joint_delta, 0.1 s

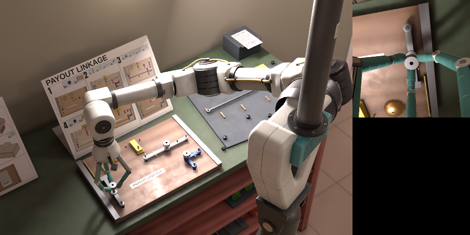R joints 67 1 -76 66 -116 92 -152, 515 156 73, -1 1 -100, 83 56 0, 19, tips 0 -16 199, 14 8 199, -13 8 199. Torso joints 469. Base. Camera -371 800 1395, 49 -53 -70, -76 -65 -4

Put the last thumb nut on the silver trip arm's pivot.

R496500497497498495499485t500509497i486492495m514493495
